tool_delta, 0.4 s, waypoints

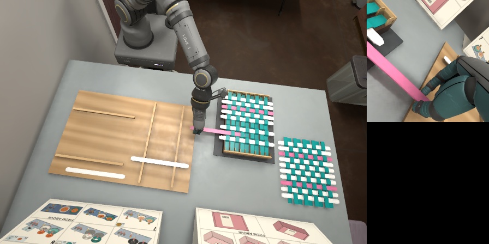R 85 652 203, 0 100 0, -15 0 -99, 5, tips 12 28 105, 13 53 105, 6 37 61. Base. Camera 690, 4 94 33, 100 -5 0

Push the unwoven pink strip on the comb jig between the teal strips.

R542498499500501501497t500503499i500497499m500500500 B500500500
